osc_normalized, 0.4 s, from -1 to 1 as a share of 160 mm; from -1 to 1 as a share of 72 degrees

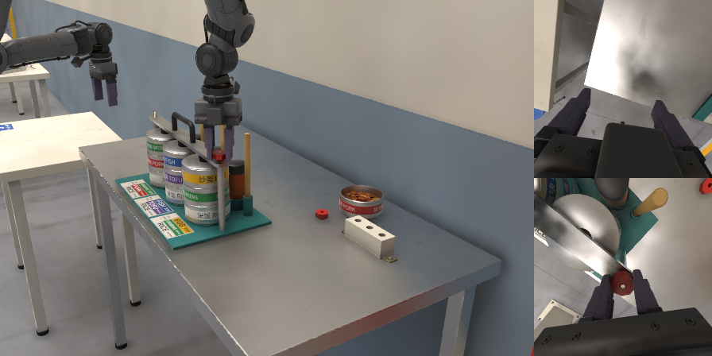R 184 -431 200, -1 -1 -100, 66 -75 0, 31. L 257 296 179, 0 0 -100, 0 -100 0, 94. Base. Camera -451 -1308 583, 61 69 -38, 75 -66 0

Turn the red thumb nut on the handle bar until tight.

[0.001, 0.000, -0.002, -0.005, -0.007, -0.540, 0.98, 0.000, 0.000, 0.000, 0.000, 0.000, 0.000, -1.00, 0.000, 0.000, 0.000]
